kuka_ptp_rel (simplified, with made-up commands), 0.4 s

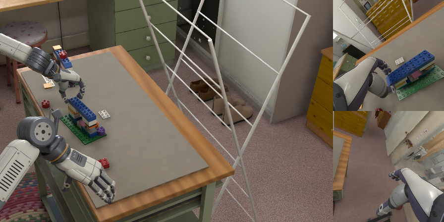R joints 94 30 -69 94 -118 95 -123, 615 -107 295, 0 0 -100, 100 0 0, 96, tips 15 -12 123, 21 106 124, 4 106 125, -13 107 122, -28 104 102. L joints 78 103 -85 125 52 -67 74, 409 519 114, 3 -1 -100, -74 -67 -2, 39, tips 15 -20 124, 23 -74 125, 7 -73 125, -10 -41 60, -22 -41 53. Torso joints 694. Base. Camera 855 -947 1214, -5 79 -61, 100 9 4

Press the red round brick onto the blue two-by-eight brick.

R: PTP_REL {A1 0.00, A2 -0.01, A3 -0.01, A4 0.05, A5 -0.01, A6 0.02, A7 0.05}
L: PTP_REL {A1 3.24, A2 9.52, A3 -0.71, A4 0.96, A5 8.17, A6 7.04, A7 -16.98}
L: GRIP(40.5)
L: SET_middle({middle_x -1.3, middle_y 0.8, middle_z 0.1})
L: SET_ring({ring_x 0.1, ring_y 2.1, ring_z 3.3})
L: SET_little({little_x -0.3, little_y 1.2, little_z 4.4})
